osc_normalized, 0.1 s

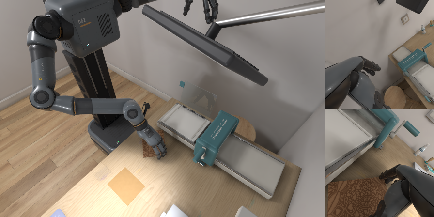R 624 -171 20, -6 0 -100, 100 0 -6, 96, tips 17 -13 122, 29 106 123, 6 109 125, -18 107 121. L 568 197 484, 0 0 -100, -100 0 0, 96, tips 17 13 122, 29 -106 123, 6 -107 125, -18 -107 121. Camera 958 -490 790, -44 51 -74, 77 63 -2

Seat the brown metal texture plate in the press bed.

[-0.041, -0.001, -0.002, 0.000, 0.000, 0.000, -1.00, 0.000, 0.000, 0.000, 0.000, 0.000, 0.000, 0.000, 0.000, 0.000, 0.000, 0.000, 0.000, 0.000, 0.000, 0.000, 0.000, 0.000, 0.000, -1.00, 0.000, 0.000, 0.000, 0.000, 0.000, 0.000, 0.000, 0.000, 0.000, 0.000, 0.000, 0.000]
